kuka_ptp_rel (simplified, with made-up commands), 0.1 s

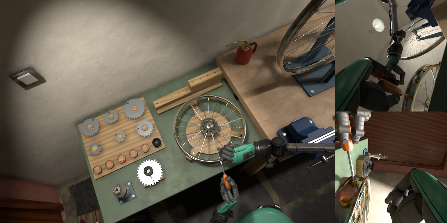R joints 57 48 -79 98 2 9 2, 554 -24 147, 83 37 -42, -25 92 31, 0, tips 21 44 80, 17 48 125, 6 44 75, -10 40 66, -23 39 60. L joints 25 28 -74 66 33 75 -55, 444 20 56, 90 -35 24, 42 60 -68, 11, tips 15 -32 124, 24 -58 125, 6 -57 125, -10 -43 56, -22 -42 50. Torso joints 332. Base. Camera 387 207 1181, 39 -13 -91, -54 -83 -11

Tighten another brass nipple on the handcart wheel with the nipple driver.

L: PTP_REL {A1 -0.11, A2 0.90, A3 0.16, A4 1.36, A5 -0.48, A6 -1.73, A7 -1.87}
L: GRIP(0.0)
